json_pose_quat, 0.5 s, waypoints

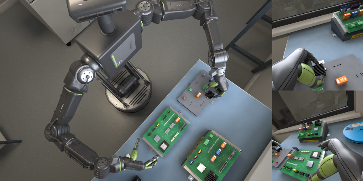R 498 -282 104, -2 85 -53, 100 3 1, 96, tips 15 -12 123, 21 106 124, 4 106 125, -13 107 122, -28 104 102. L 582 183 35, 1 -43 -90, -100 -3 0, 20, tips 15 -22 125, 15 -70 126, 7 -44 74, -10 -40 66, -21 -39 59. Base. Camera 433 -226 842, -23 17 -96, 74 67 -6
{"right": {"position": [0.498, -0.282, 0.104], "rotation": [0.347, -0.609, -0.626, -0.342], "gripper": 0.096, "thumb": [0.015, -0.012, 0.123], "index": [0.021, 0.106, 0.124], "middle": [0.004, 0.106, 0.125], "ring": [-0.013, 0.107, 0.122], "little": [-0.028, 0.104, 0.102]}, "left": {"position": [0.582, 0.183, 0.035], "rotation": [0.155, 0.699, -0.679, 0.160], "gripper": 0.020, "thumb": [0.015, -0.022, 0.125], "index": [0.015, -0.070, 0.126], "middle": [0.007, -0.044, 0.074], "ring": [-0.010, -0.040, 0.066], "little": [-0.021, -0.039, 0.059]}, "base": [0.000, 0.000, 0.000]}

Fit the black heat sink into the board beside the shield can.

{"right": {"position": [0.498, -0.281, 0.104], "rotation": [0.349, -0.610, -0.624, -0.341]}, "left": {"position": [0.581, 0.174, 0.054], "rotation": [0.157, 0.698, -0.680, 0.162], "gripper": 0.004, "thumb": [0.016, -0.036, 0.121], "index": [0.017, -0.055, 0.122], "middle": [0.007, -0.044, 0.071], "ring": [-0.010, -0.040, 0.063], "little": [-0.021, -0.039, 0.056]}}
